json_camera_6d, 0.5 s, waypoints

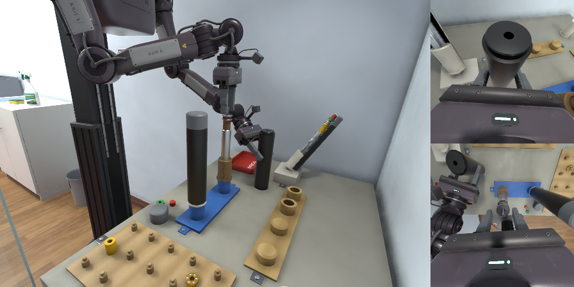R 39 -109 663, -1 94 33, -43 30 -85, 44. L 179 41 768, 51 78 -37, -76 20 -62, 53. Base. Camera 420, 3 -94 -34
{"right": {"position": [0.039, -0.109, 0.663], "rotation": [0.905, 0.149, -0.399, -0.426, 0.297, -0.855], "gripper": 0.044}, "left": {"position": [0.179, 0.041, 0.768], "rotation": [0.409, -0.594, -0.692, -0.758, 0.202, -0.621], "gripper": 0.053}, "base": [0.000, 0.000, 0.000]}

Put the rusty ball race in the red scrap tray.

{"right": {"position": [0.038, -0.097, 0.667], "rotation": [0.904, 0.169, -0.392, -0.426, 0.298, -0.854], "gripper": 0.044}, "left": {"position": [0.176, 0.049, 0.773], "rotation": [0.411, -0.594, -0.692, -0.758, 0.199, -0.621], "gripper": 0.066}, "base": [0.000, 0.000, 0.000]}
